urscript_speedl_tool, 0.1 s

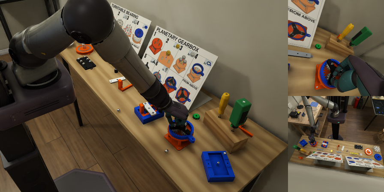R 129 667 625, 0 100 0, 100 0 9, 0, tips 15 36 124, 16 57 125, 7 44 67, -10 42 60, -22 41 55. Base. Camera 762, 0 64 77, 100 0 0

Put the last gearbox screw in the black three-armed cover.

speedl(in_tool([-0.001, -0.005, 0.002, 0.00, 0.00, 0.00]), a=5)
rq_move(247)
set_thumb([-0.001, -0.024, 0.003])
set_index([0.000, 0.021, 0.001])
set_middle([0.000, 0.000, 0.000])
set_ring([0.000, 0.000, 0.000])
set_little([0.000, 0.000, 0.000])
set_base([0.000, 0.000, 0.00])
